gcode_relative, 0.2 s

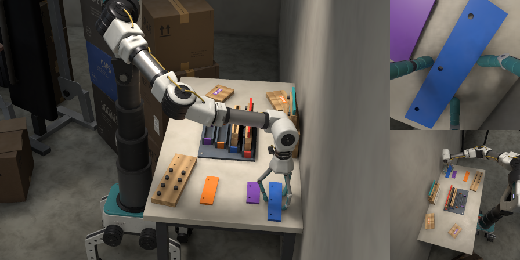R 642 -448 12, 0 0 -100, 100 -1 0, 70, tips 0 -41 199, 36 21 199, -37 21 199. Base. Camera 536 -2008 1381, -10 82 -57, 99 12 0

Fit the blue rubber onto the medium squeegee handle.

G91 G1 X0.0 Y0.0 Z0.0 A0.0 B0.0 C0.0 S48.4
M100 (thumb) 0.0 0.5 0.1
M100 (index) -4.9 -3.0 0.0
M100 (middle) 4.5 -2.9 0.0
